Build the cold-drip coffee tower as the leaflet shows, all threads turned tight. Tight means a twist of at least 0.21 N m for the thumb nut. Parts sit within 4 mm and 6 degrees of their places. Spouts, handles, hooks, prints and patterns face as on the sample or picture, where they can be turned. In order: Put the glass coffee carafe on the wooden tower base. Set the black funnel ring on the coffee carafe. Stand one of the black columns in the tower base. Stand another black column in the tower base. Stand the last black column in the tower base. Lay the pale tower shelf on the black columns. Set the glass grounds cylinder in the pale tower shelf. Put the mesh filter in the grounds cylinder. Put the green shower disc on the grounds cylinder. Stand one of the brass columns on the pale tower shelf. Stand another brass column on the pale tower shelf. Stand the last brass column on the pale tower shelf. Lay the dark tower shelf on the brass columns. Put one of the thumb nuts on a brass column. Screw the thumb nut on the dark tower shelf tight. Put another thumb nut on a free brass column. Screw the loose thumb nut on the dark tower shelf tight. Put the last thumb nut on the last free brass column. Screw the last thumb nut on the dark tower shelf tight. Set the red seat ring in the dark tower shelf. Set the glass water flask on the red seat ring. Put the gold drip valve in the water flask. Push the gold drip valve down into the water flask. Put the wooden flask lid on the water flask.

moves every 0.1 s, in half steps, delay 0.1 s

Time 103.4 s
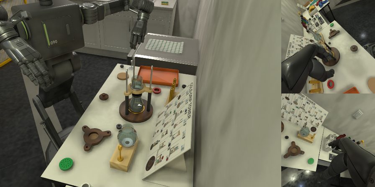C537 R417598395500600500588500453096t515488623i521606624m504606625r487607622l472604602e329589391 L498626527492600503525499597031t515476624i523430626m506430625r490460566l478461560e476587619

L496558590
L496562586500498500500
L497564584501498498500
L495566583501498496500
L495568583500496496500e432502524
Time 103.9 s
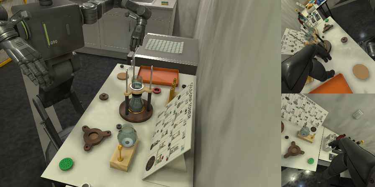C537 R417598395500600500588500453096t515488623i521606624m504606625r487607622l472604602e329589391 L497642551492600502524500597032t515477624i523430626m506430625r490460566l479461560e456586628

L495570583500496496500
L496568581500496496500
L494570581500496494500
L494568579500496494500
L495568577500494494500
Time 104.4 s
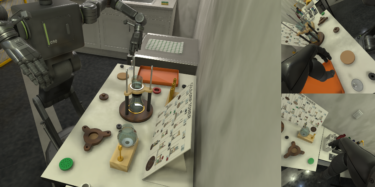C537 R417598395500600500588500453096t515488623i521606624m504606625r487607622l472604602e329589391 L495661573496600501520500598032t515477624i523430626m506430625r490460566l479461560e442587632

L495564571500494496500
L495552554500496496500
L498538535
L499518515
L501504503
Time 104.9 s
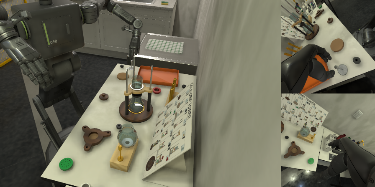C537 R417598395500600500588500453096t515488623i521606624m504606625r487607622l472604602e329589391 L494675588499600500516500599032t515477624i523430626m506430625r490460566l479461560e438591632

hold
hold
hold
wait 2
L502498494
hold
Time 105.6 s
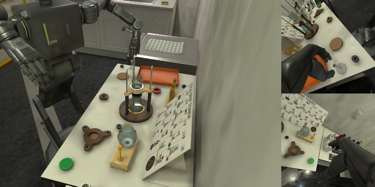C537 R417598395500600500588500453096t515488623i521606624m504606625r487607622l472604602e329589391 L494675588500600500516500599032t515477624i523430626m506430625r490460566l479461560e438591632

hold
hold
L501516498
L501530498
L501536496
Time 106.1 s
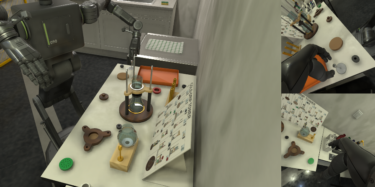C537 R417598395500600500588500453096t515488623i521606624m504606625r487607622l472604602e329589391 L494678588500600500516500599032t515477624i523430626m506430625r490460566l479461560e440592632

L501530498
L501518498
hold
hold
hold
L501498498t504497501i499502500m499496500
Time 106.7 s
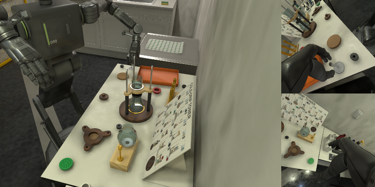C537 R417598395500600500588500453096t515488623i521606624m504606625r487607622l472604602e329589391 L494683588500600500516500599032t515477624i523430626m506430625r490460566l479461560e441594632

Lt505493500i499505499
Lt504493500i500505499m498496500
Lt503492499i500505499m499496500
Lt502492499i500505499m499496501
Lt501492499i499505499m500496501
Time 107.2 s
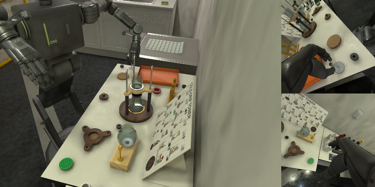C537 R417598395500600500588500453096t515488623i521606624m504606625r487607622l472604602e329589391 L494683588500600500516500599022t521467624i523437625m505423626r490460566l479461560e441594632

Lt501492499i499505498m500496500
Lt501492498i499505498
Lt501490497m500497499
Lt502490498m500496500
Lt502491498m500496500
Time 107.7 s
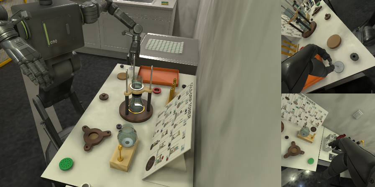C537 R417598395500600500588500453096t515488623i521606624m504606625r487607622l472604602e329589391 L494683588500600500516500599019t521462624i522438624m504418626r490460566l479461560e441594632

Li500507498m500496500
Lt501493497m500496500
L501490496m500496500
L502476490
L506456472500502500500
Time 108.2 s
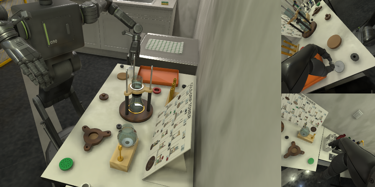C537 R417598395500600500588500453096t515488623i521606624m504606625r487607622l472604602e329589391 L494681587500600500516500599022t522461624i523437624m504412626r490460566l479461560e441593632

L510438450500504500500e504488501
Re498502499 L512428432500506500500e511486498
L514424422500508500500
L515424420500508500500
L515424418498506499500
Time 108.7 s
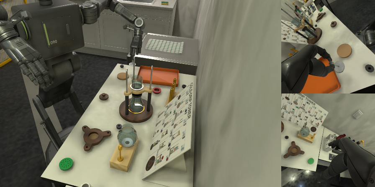C537 R417598395500600500588500453096t515488623i521606624m504606625r487607622l472604602e329589391 L498663570500600500522500598022t522461624i523437624m504412626r490460566l479461560e446589631

L515430418500506500500
L517430414500508500500
L517434413500508500500
L515438412498506499500
L517442408498504499500
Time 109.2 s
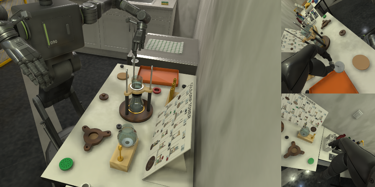C537 R417598395500600500588500453096t515488623i521606624m504606625r487607622l472604602e329589391 L502645549500600500528500596022t522461624i523437624m504412626r490460566l479461560e461588627

L518444406
L518446404
L518448404500494500500
L518450404500490500500
L519452403500488500500
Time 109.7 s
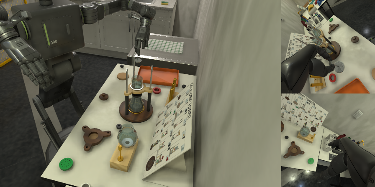C537 R417598395500600500588500453096t515488623i521606624m504606625r487607622l472604602e329589391 L507631524500600500525500597022t522461624i523437624m504412626r490460566l479461560e481588615

L518458400499488502500
L518464398499488502500
L518470398498492499500
Re501500498 L515474395499494497500e560492411
L509480395e551486408
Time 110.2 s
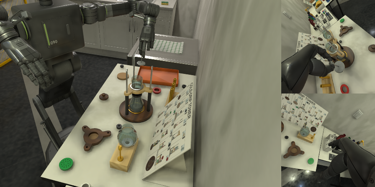C537 R417598395500600500588500453096t515488623i521606624m504606625r487607622l472604602e329589391 L512622497500600500517500599022t522461624i523437624m504412626r490460566l479461560e500589594

L503486394
L491496398
L474504403
L467510422
L466512447499498502500
